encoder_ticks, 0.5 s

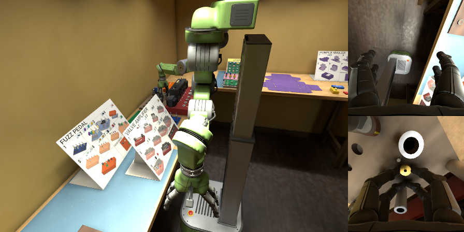R joints 34 28 33 22 149 102 -113, 527 -494 37, -2 3 -100, -68 -73 -1, 20, tips 18 -19 146, 18 17 146, -18 6 146, -18 -6 146. L joints 96 -29 90 53 117 152 -152, 45 573 204, 0 0 -100, 99 12 0, 126, tips 18 74 147, 18 -74 147, -18 -74 147, -18 74 147. Torso joints 832. Base. Camera -24 904 722, 27 -81 -51, -96 -29 -4
2434,2369,2428,2293,3741,3213,762,20,18,-19,146,18,17,146,-18,6,146,-18,-6,146,3136,1722,3074,2649,3376,3777,314,126,18,74,147,18,-74,147,-18,-74,147,-18,74,147,832,0,0,2048

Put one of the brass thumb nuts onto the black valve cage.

2444,2323,2516,2320,3693,3308,836,5,18,-15,146,18,11,145,-18,1,144,-18,-2,144,3137,1723,3074,2649,3376,3777,314,126,18,74,147,18,-74,147,-18,-74,147,-18,74,147,832,0,0,2048
